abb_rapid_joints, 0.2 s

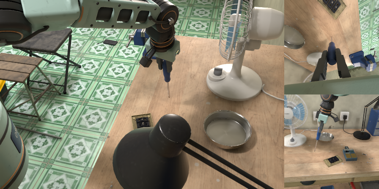R joints 53 55 55 85 -40 54 -22, 656 -183 195, 18 14 -97, -50 87 3, 19. Torso joints 248. Camera 269 -782 775, 32 65 -69, 87 -49 -5
MoveAbsJ [52.7,54.7,55.2,84.9,-40.3,54.3,-22.3], vmax, fine, tool0;
g_MoveTo 18.8;
Set_torso [248.1];

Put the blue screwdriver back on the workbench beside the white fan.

MoveAbsJ [48.5,53.6,48.8,82.2,-32.1,49.3,8.8], vmax, fine, tool0;
g_MoveTo 0.0;
